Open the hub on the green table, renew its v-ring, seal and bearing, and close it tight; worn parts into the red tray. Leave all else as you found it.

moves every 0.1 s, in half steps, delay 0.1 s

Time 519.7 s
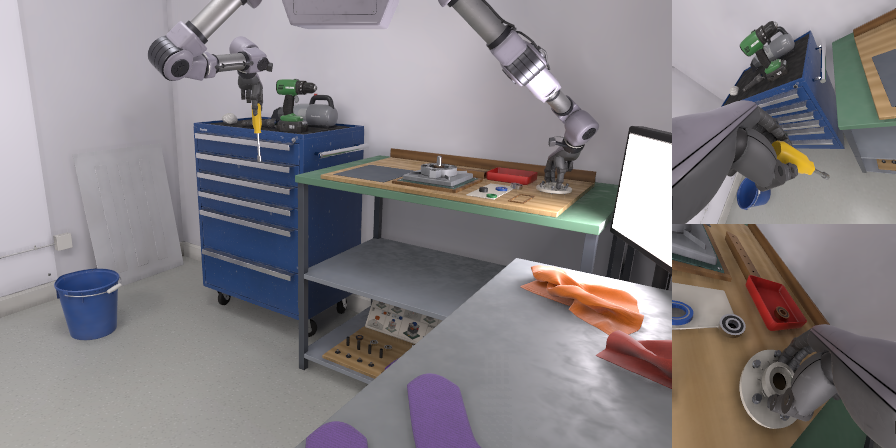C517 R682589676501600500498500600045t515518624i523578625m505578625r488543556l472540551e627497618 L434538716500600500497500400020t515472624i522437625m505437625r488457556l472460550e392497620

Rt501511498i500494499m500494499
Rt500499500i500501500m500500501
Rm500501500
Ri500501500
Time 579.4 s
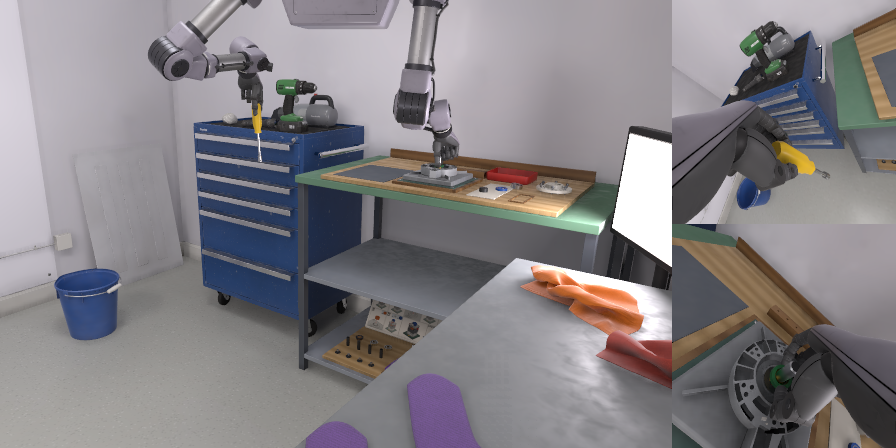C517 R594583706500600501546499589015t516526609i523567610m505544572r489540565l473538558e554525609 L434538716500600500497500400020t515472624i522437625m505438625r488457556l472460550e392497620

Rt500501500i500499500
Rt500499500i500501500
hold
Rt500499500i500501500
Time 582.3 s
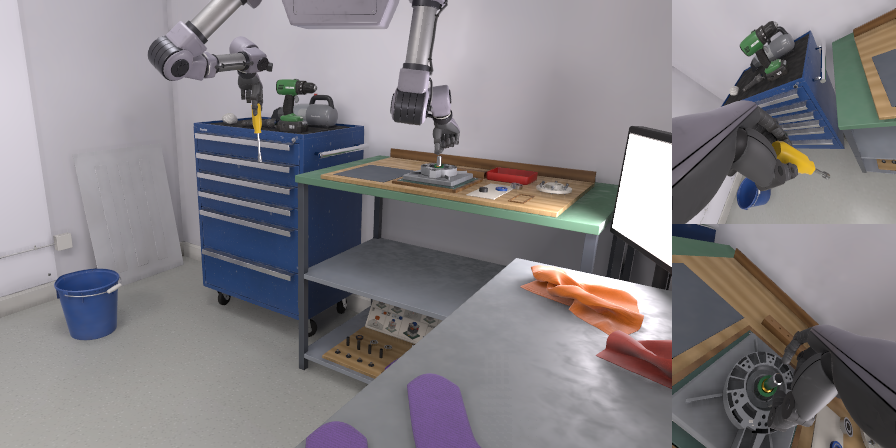C517 R593572706500600500546500589024t515519608i523574610m505543574r489540566l473538559e552524609 L434538716500600500497500400020t515472624i522437625m505438625r488457556l472460550e392497620

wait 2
Rt500500502i500501502m500500501
Rt500496508i500507509m500501511
Rt500485515i501519515m500515535
Rt500474513i502525511m500537546
Rt500476506i502519504m500557535
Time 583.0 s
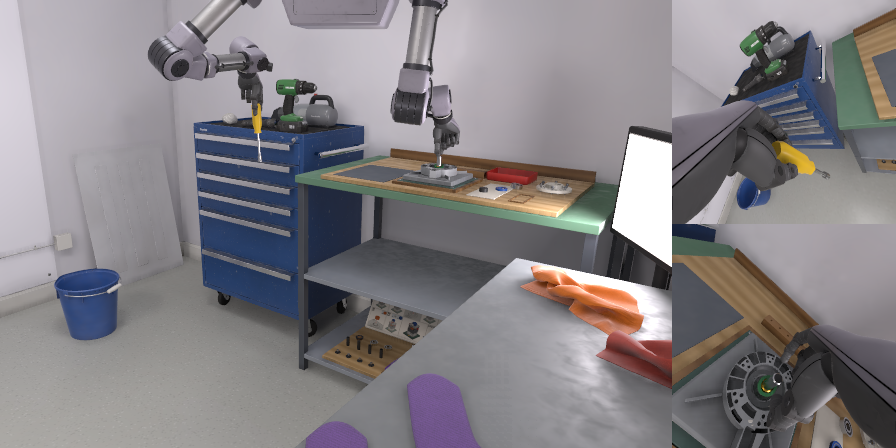C517 R593572706500600500546500589036t515513618i524584621m505545591r489540566l473538559e552524609 L434538716500600500497500400020t515472624i522437625m505438625r488457556l472460550e392497620

Ri501509500m500545515
Rt500494498i500505499m500527501
Rt500497499m500510499
hold
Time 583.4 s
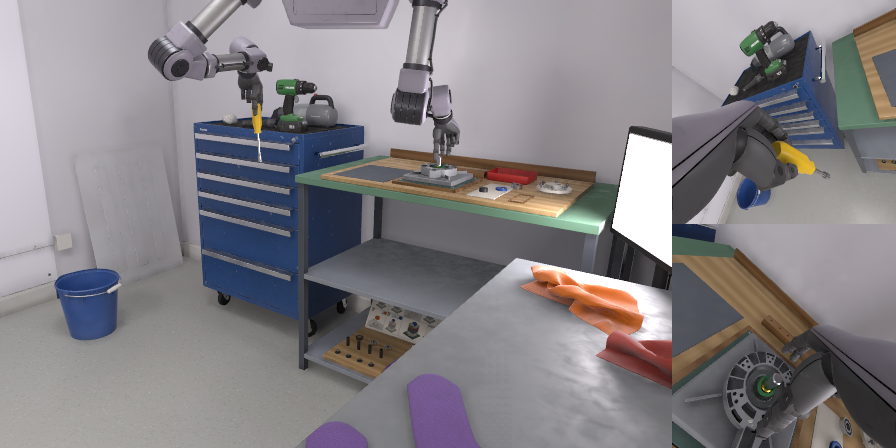C517 R593572706500600500546500589096t515490624i526604625m505603626r489540566l473538559e552524609 L434538716500600500497500400020t515472624i522437625m505438625r488457556l472460550e392497620

hold
R500500502500472500500t500507502i500498501m500498500
R498500502500444500500t500511502i499495501m500494500
R502500500500432500500t500513501i499492501m500491500
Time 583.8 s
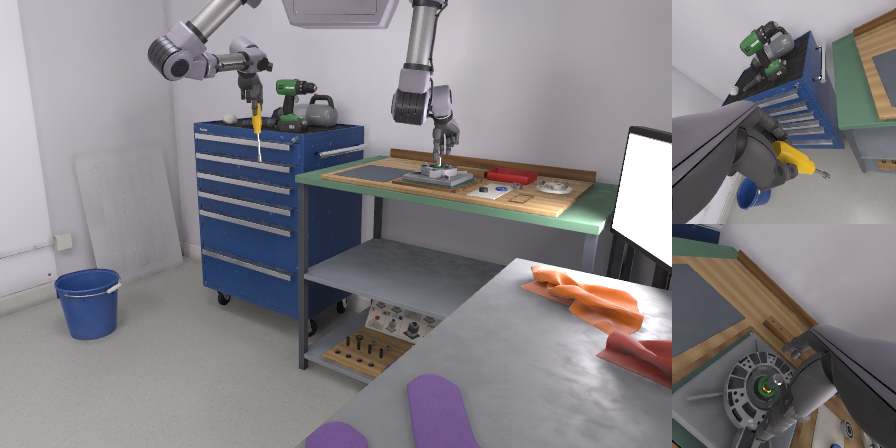C517 R593572706500600500539500592096t515489623i526605625m505606625r489540566l473538559e554525609 L433538716500600500497500400020t515472624i522437625m505438625r488457556l472460550e392497620

R500502500500430502500t500511500i499491500m500490500
R500500502500430502500t500509500i499490500m500490500
R500500502500428502500t500509500i499490500m500490500
R498500502500428502500t500510500i499490500m500490500
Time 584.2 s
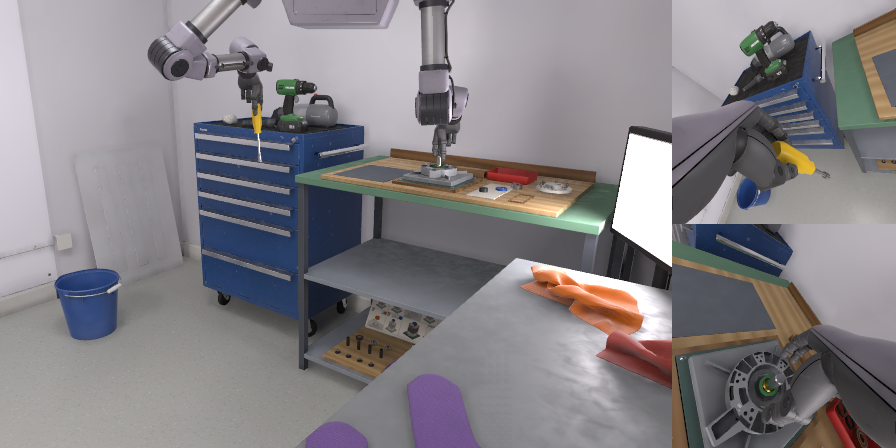C517 R593572706501600500490500600074t515505625i525593626m505594625r489540566l473538559e570524607 L434538716500600500497500400020t515472624i522437625m505438625r488457556l472460550e392497620

R498500500500428502500t500511500i499490500m500489500
R500500500502430502500t500510500i499490500m500489500
R500500502500432502500t500502500i499490500m500489500
R500502502500436502500t500502500i500495500m500495500
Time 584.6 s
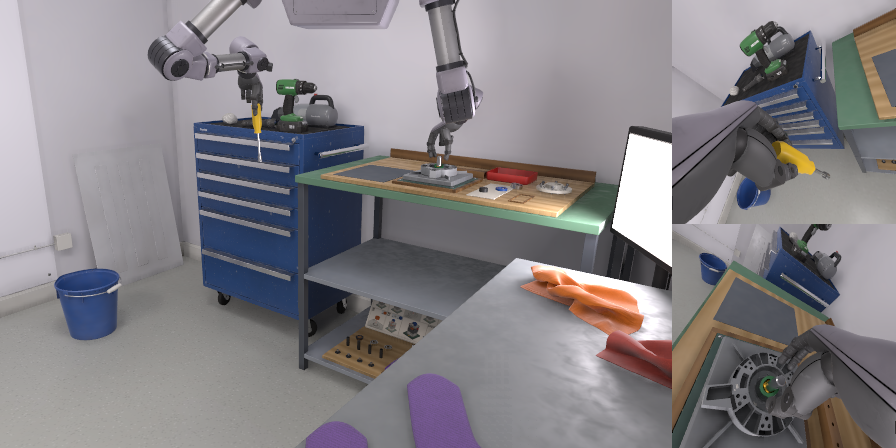C517 R593572706501600500442500581047t515517625i523579626m505580625r489540566l473538559e584522611 L434538716500600500497500400020t515472624i522437625m505438625r488457556l472460550e392497620

R500504502500444502500t500500499m500499500
R500510500500466502500t501510498i500495499m500497499r500500499l500500499
R500514500t500501500i500499500m500498500r500500501l500499500
R498512500t500503500i500498500m500498500
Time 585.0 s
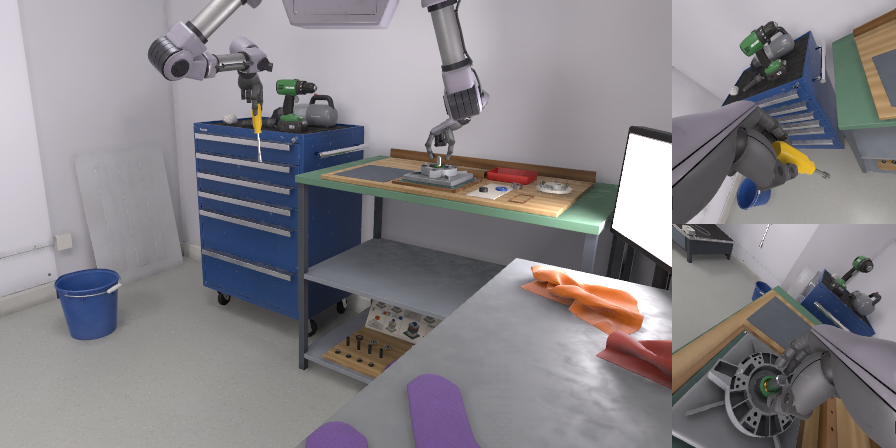C517 R593573707500600501416500554038t515521624i523573626m505574625r489540565l473538559e589521620 L434538716500600500497500400020t515472624i522437625m505438625r488457556l472460550e392497620

R500504500t499497501i500502500m500500501l500500501
hold
Ri500501500
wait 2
R498506496515500491500
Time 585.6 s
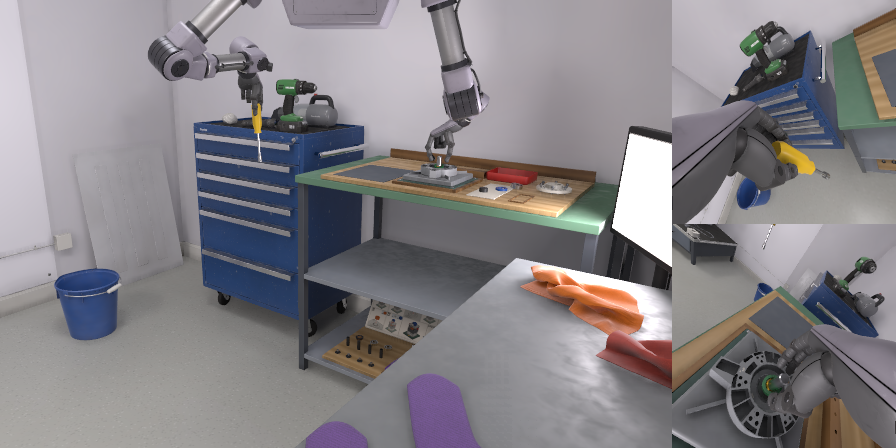C517 R592575707499600500416499554037t515520625i523573625m505573626r489540566l473538560e589521620 L434538716500600500497500400020t515472624i522437625m505438625r488457556l472460550e392497620

R496514494531500484500
R495520488537500480500
R497518490535500480500
R498514496523500487500
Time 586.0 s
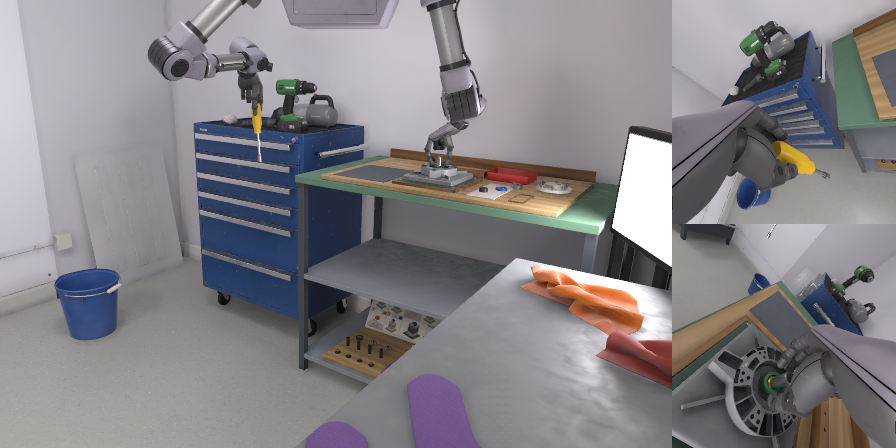C517 R592577706509598518416498554037t515520625i523573625m505573626r489540566l473538560e585522611 L434538716500600500497500400020t515472624i522437625m505438625r488457556l472460550e392497620

R498514500
R500512502
R500512500
hold
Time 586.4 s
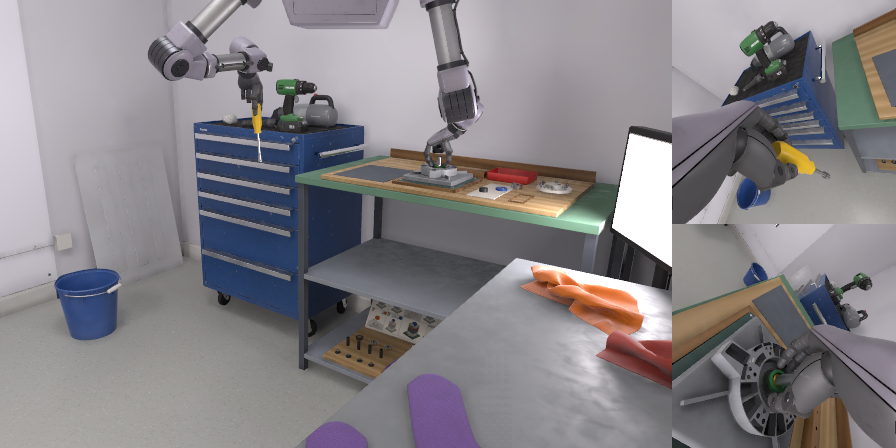C517 R592580706514595527415498553037t515520625i523573625m505573626r489540566l473538560e583522607 L434538716500600500497500400020t515472624i522437625m505438625r488457556l472460550e392497620

hold
hold
Rt500505500i500496500m500495500
Rt500506500i499495500m500494500
Rt500506500i499494500m500494500
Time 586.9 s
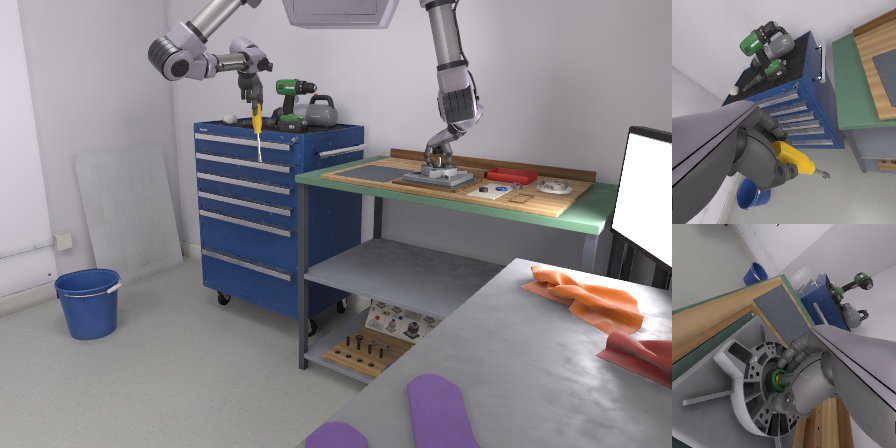C517 R592581706514595527415498553035t515521625i523572626m505572626r489540566l473538560e582522607 L434538716500600500497500400020t515472624i522437625m505438625r488457556l472460550e392497620

Rt500505500i499494500m500494500
Rt500501499i500499499m500498499
Rt501507498i500497499m500496498r500500499l500500499
Rt501513496i500495498m500494497r500500497l500500497
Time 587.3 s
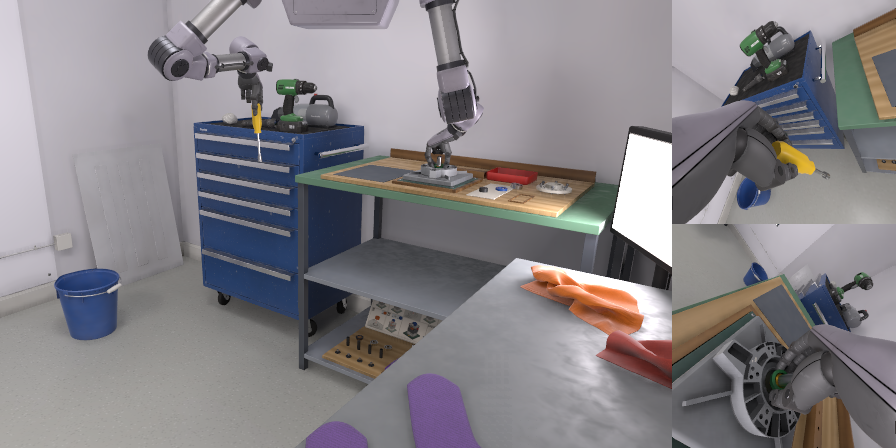C517 R592581706514595527415497553027t515525625i522567626m505567626r489540566l473538560e582522607 L434538716500600500497500400020t515472624i522437625m505438625r488457556l472460550e392497620

Rt501516496i499493498m500492497
Rr500500497l500500497
Rr500500497l500500498
Rt501510498i500496499m500494498r500500497l500500498
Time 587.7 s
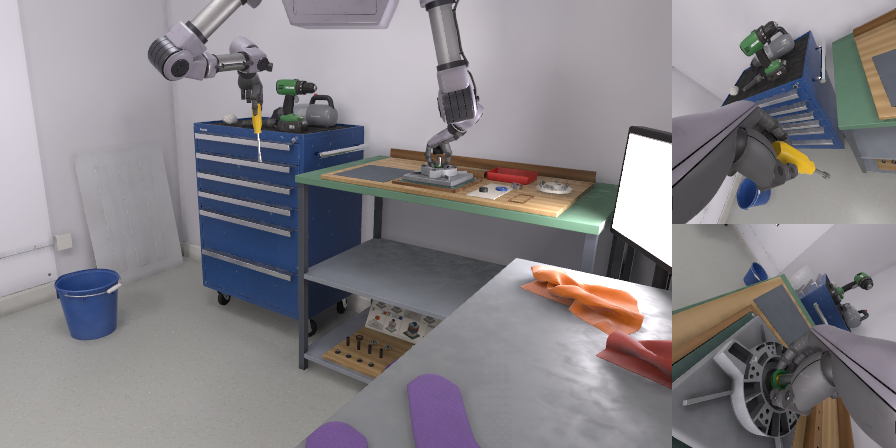C517 R592581706514595527415498553025t515527624i522567625m505567626r489541563l473538557e582522607 L434538716500600500497500400020t515472624i522437625m505438625r488457556l472460550e392497620

Rr500500497l500500498
Rr500501497l500501498
R500500502498500502500l500501498
R502498502494500504500r500501497l500501498
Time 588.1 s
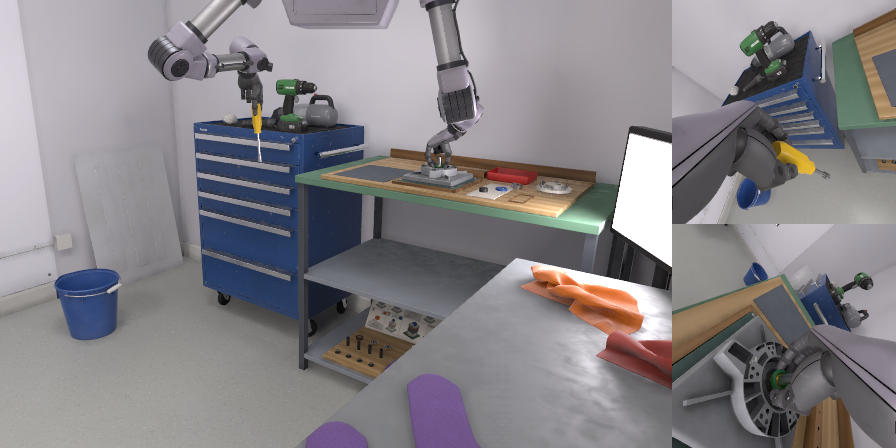C517 R592581706514595527415498553025t515526624i522567625m505567626r488541559l473538554e582522607 L434538716500600500497500400020t515472624i522437625m505438625r488457556l472460550e392497620

R502496504490500505500
R502498504486500507500
R504498506483500509500r500501499l500501499
R504498506479502511500
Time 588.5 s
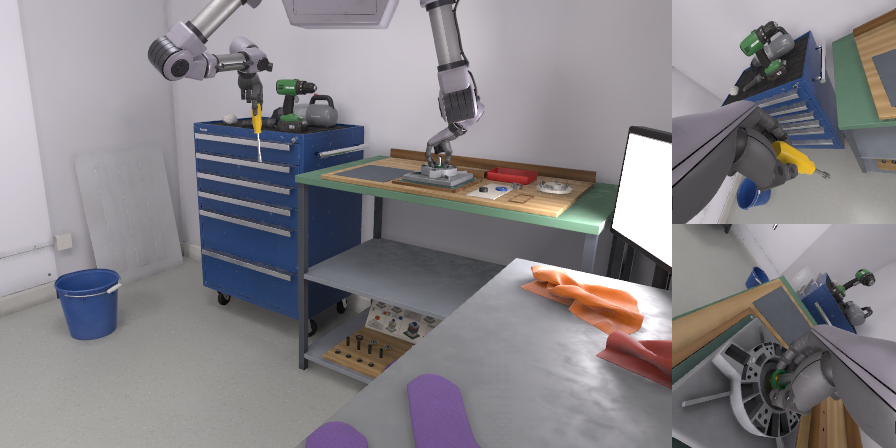C517 R592581706511597520415498553025t515526624i522567625m505567626r488542556l473539552e584522611 L434538716500600500497500400020t515472624i522437625m505438625r488457556l472460550e392497620

R504500506479500511500
R502500506483500509500t501512497i500494499m500493497
R502502504486500507500t501514497
R502502502488500505500t501515496m500493497
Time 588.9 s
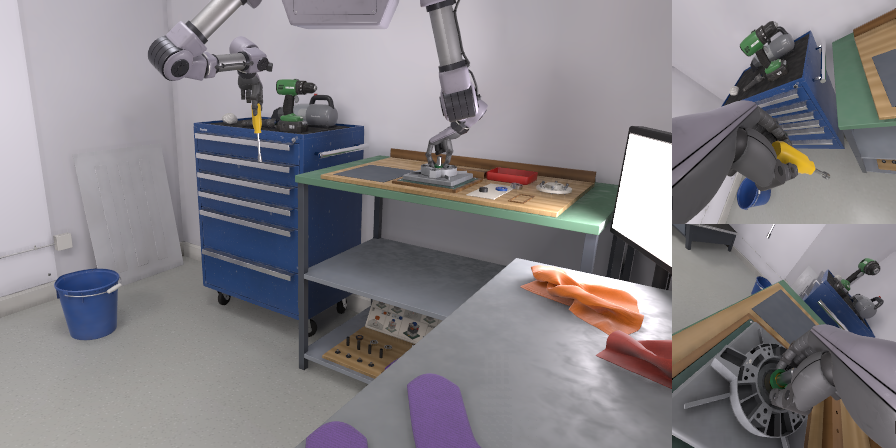C517 R593581706503600507416499554025t515526624i522567625m505567625r488543556l472540551e586522618 L434538716500600500497500400020t515472624i522437625m505438625r488457556l472460550e392497620

R502502502492500504500
R500504502496500502500i500493498
hold
hold
